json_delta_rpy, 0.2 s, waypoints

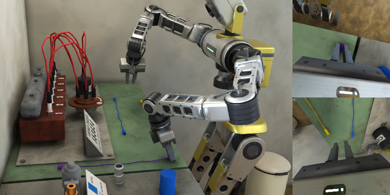R 410 -209 127, 4 -42 -91, 100 7 0, 19. L 315 289 19, -34 -2 -94, -6 100 0, 12. Base. Camera 571 1270 608, -15 -92 -35, -99 14 4

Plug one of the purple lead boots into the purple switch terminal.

{"right": {"position": {"x": 0.6, "y": 0.0, "z": 0.9}, "rotation": {"roll": 0.5, "pitch": -0.3, "yaw": -0.7}}, "left": {"position": {"x": -19.8, "y": 2.9, "z": 20.0}, "grip": 0.00}, "base": {"forward": -0.4, "left": 0.0, "turn_left": 0.0}}
